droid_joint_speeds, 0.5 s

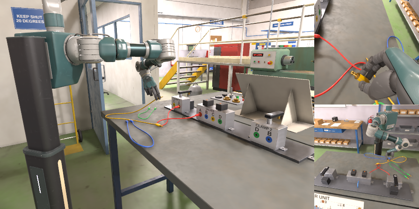R joints 89 49 -106 97 -95 113 27, 466 -310 140, 17 -27 -95, -89 -46 -3, 8, tips 16 36 124, 24 59 125, 6 59 125, -10 43 56, -22 42 51. Torso joints 805. Base. Camera -663 -704 415, 91 32 -26, 33 -95 -2

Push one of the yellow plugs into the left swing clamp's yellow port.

[0.06, -0.21, -0.40, -0.34, -0.39, -0.50, -0.60, 1.00, -0.002, -0.001, 0.000, 0.000, 0.000, 0.000, 0.000, 0.000, 0.000, 0.000, 0.000, 0.000, 0.000, 0.000, 0.000, 0.000, 0.000, 0.000, 0.000]
